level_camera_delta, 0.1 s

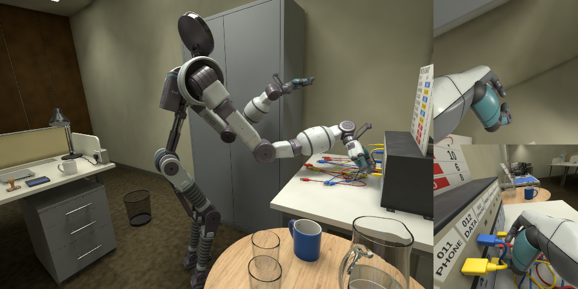R 690 410 920, 44 78 -45, -72 1 -69, 1, tips 24 43 133, 27 72 136, 9 56 78. L 592 -29 1350, 79 -18 -59, -60 0 -80, 7, tips 24 -39 133, 26 -78 135, 9 -54 93. Base. Camera 1251, -2 24 97, 100 7 0

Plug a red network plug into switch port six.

R498505500499501501499t503519490i504481488m500500500 L501501500500500500499t500499500i500500500m500501500 B500500500
